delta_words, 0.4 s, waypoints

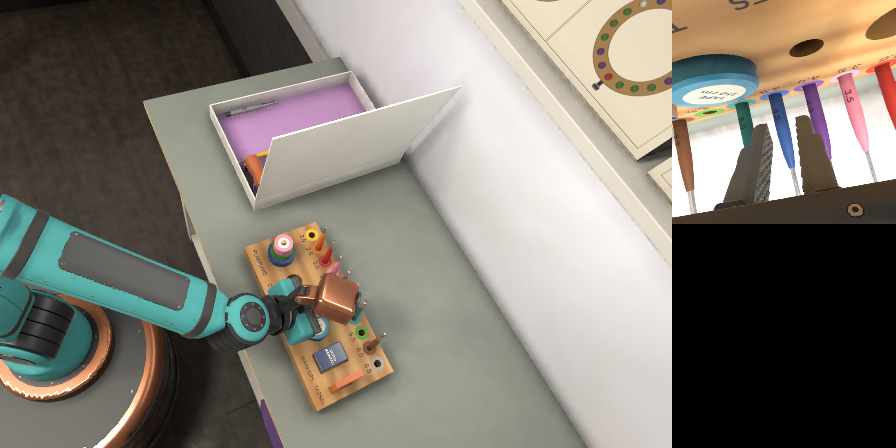R 151 883 300, 76 52 38, -42 -4 91, 20. Camera 1743, 16 87 47, 98 -18 0

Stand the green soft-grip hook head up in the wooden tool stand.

R left 132 up 25 away 58 tipaway 5 cw 22 tipleft 19
